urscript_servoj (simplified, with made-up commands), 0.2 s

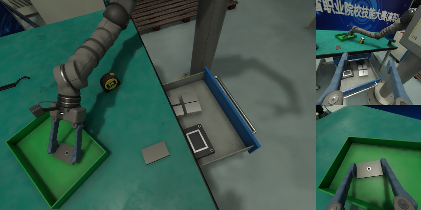R joints 22 37 9 68 39 -58 -156, 655 -682 825, 68 -34 -65, -45 -89 0, 79. L joints 36 40 -18 105 -92 106 -87, 445 123 1096, -22 -93 -30, -97 23 0, 124. Camera 850 -355 1351, -52 0 -85, 13 99 -8
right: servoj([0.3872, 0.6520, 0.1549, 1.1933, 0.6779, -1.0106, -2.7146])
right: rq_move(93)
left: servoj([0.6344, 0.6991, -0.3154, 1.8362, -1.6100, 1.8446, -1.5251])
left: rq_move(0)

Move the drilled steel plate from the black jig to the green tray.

right: servoj([0.3872, 0.6512, 0.1528, 1.1901, 0.6771, -1.0066, -2.7158])
right: rq_move(62)
